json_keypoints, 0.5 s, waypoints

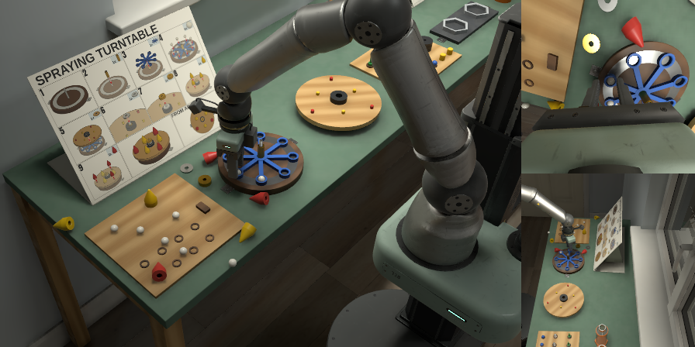R 193 -426 50, 0 0 -100, -89 -46 0, 31. Camera 882 282 978, -53 -49 -69, -68 73 1
{"arm": {"points": [193.3, -425.9, 169.8, 216.2, -414.4, 49.8, 170.8, -437.6, 49.8]}}

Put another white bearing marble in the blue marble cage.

{"arm": {"points": [302.1, -440.7, 192.8, 324.6, -428.8, 72.9, 279.9, -452.5, 72.8]}}
